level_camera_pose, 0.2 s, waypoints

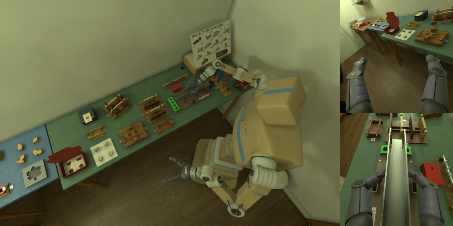R 172 1191 810, -67 64 -38, -50 -1 87, 39, tips 0 -27 145, 0 28 146. L -4 1063 147, -92 37 15, 26 28 93, 126, tips 0 75 146, 0 -74 147. Base. Camera 1303, 1 89 45, 100 -1 0
R543798453433564462450499587039t500500500i500500500 L499766287408537515526528593126t500500500i500500500 B500500500

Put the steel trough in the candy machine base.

R543799452433564463450499587024t500532486i500453475
